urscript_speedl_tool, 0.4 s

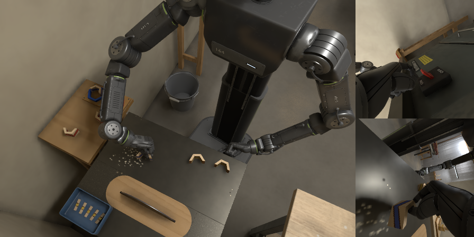R -134 927 353, 21 87 -45, 93 -4 36, 0, tips 13 30 104, 14 47 105, 6 38 53, -9 35 47, -18 35 43. L 195 1058 376, -66 26 -70, 72 0 -69, 0, tips 28 -65 79, 24 -92 102, 4 -33 53, -8 -31 49, -19 -31 46. Base. Camera 1878, -2 87 49, 100 2 0

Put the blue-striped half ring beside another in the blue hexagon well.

speedl(in_tool([0.046, -0.086, -0.087, 0.39, -0.04, 0.70]), a=5) # right
rq_move(255) # right
set_thumb([0.000, 0.000, 0.000]) # right
set_index([0.000, 0.000, 0.000]) # right
set_middle([0.000, 0.000, 0.000]) # right
set_ring([0.000, 0.000, 0.000]) # right
set_little([0.000, 0.000, 0.000]) # right
speedl(in_tool([0.000, 0.000, 0.000, 0.00, 0.00, 0.00]), a=5) # left
rq_move(255) # left
set_thumb([0.000, 0.000, 0.000]) # left
set_index([0.000, 0.000, 0.000]) # left
set_middle([0.000, 0.000, 0.000]) # left
set_ring([0.000, 0.000, 0.000]) # left
set_little([0.000, 0.000, 0.000]) # left
set_base([0.000, 0.000, 0.000])
